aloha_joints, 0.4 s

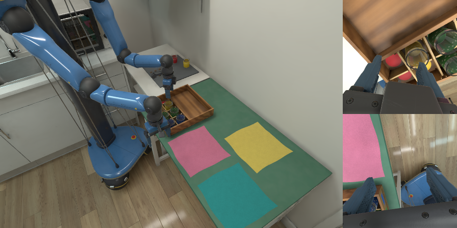R joints -7 35 60 0 -95 -143, 636 -151 162, 0 0 -100, -50 -87 0, 94. L joints -1 8 95 0 -103 17, 486 210 127, 0 0 -100, 28 -96 1, 68. Torso joints 774. Base. Camera 1019 -601 920, -39 58 -71, 87 49 -7
[-0.009, 0.140, 1.661, 0.006, -1.797, 0.294, 0.72, -0.116, 0.617, 1.043, -0.001, -1.661, -2.504, 1.00, 0.774, 0.000, 0.000, 0.000]

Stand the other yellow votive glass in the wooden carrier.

[0.207, 0.103, 1.704, -0.003, -1.803, 0.174, 0.80, -0.116, 0.618, 1.041, -0.001, -1.661, -2.504, 1.00, 0.774, 0.000, 0.000, 0.000]
